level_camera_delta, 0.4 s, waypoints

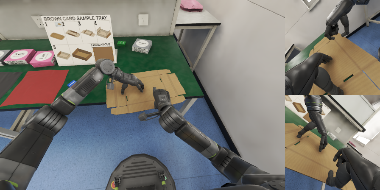R 76 493 317, -4 91 41, -9 -41 91, 19, tips 17 23 106, 17 71 108, 6 44 74, -10 40 66, -21 39 60. L -53 513 386, 4 100 0, -99 4 -16, 96, tips 16 12 122, 21 -106 124, 3 -107 125, -13 -107 122, -28 -104 102. Base. Head -6 46. Camera 529, 1 82 58, 100 -2 0

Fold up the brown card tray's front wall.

R498514462508500500501t500500500i500500500m500500501r500500500l500500500 L490501497500503500500t500499500m500500500r500500500 B500500500 E499500
